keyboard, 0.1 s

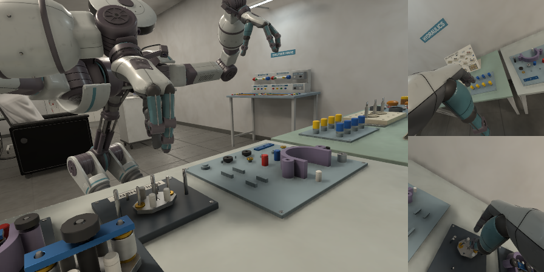R -92 108 451, 3 100 -3, 51 -4 -86, 8, tips 21 37 153, 23 79 155, 8 54 91. L 245 -107 1104, 0 100 0, -83 0 55, 119, tips 22 14 152, 30 -130 154, 6 -130 154. Camera 241, -2 23 97, 100 7 0

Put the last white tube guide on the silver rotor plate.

R> d27 f5 w4 e3 L> s1
